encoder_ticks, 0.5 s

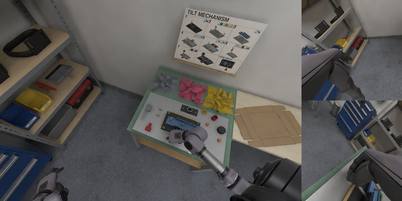R joints -28 13 115 33 -58 -55, 285 -273 809, 7 -14 -99, 63 77 -6, 3, tips 15 37 124, 21 48 120, 5 62 125, -12 43 56, -28 40 50. L joints -5 14 106 11 -63 4, 456 339 889, 0 0 -100, -100 0 0, 96, tips 15 12 123, 26 -105 124, 5 -106 125, -16 -106 122, -40 -102 103. Torso joints 571. Base. Head -36 60. Camera 214 -39 1668, 41 -29 -87, -58 -81 0
1724,2196,3357,2421,1385,1423,3,15,37,124,21,48,120,5,62,125,-12,43,56,-28,40,50,1986,2203,3249,2176,1333,2094,96,15,12,123,26,-105,124,5,-106,125,-16,-106,122,-40,-102,103,571,0,0,2048,1644,2732

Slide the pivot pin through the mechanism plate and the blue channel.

1728,2212,3352,2424,1402,1430,0,16,59,115,21,45,120,5,40,113,-12,43,56,-27,40,51,1989,2197,3248,2173,1333,2092,96,15,12,123,26,-105,124,5,-106,125,-16,-106,122,-40,-102,103,571,0,0,2048,1645,2732
